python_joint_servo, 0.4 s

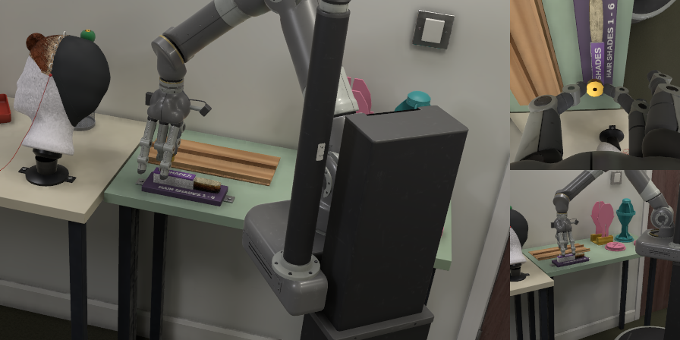R joints -8 32 16 101 -26 57 -125, 579 191 100, 0 0 -100, -75 66 0, 26, tips 0 -26 175, 30 98 175, 0 24 178, -30 94 177. Torso joints 746. Base. Camera -1078 771 1059, 78 -39 -49, -40 -91 9
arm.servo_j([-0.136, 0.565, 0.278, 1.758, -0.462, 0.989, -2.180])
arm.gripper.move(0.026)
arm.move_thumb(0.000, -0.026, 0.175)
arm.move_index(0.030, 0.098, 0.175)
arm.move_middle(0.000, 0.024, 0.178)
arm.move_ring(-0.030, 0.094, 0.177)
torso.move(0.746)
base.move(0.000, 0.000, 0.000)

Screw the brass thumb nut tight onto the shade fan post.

arm.servo_j([-0.154, 0.605, 0.299, 1.720, -0.487, 0.989, -2.228])
arm.gripper.move(0.012)
arm.move_thumb(0.000, -0.014, 0.172)
arm.move_index(0.030, 0.098, 0.176)
arm.move_middle(0.000, 0.006, 0.172)
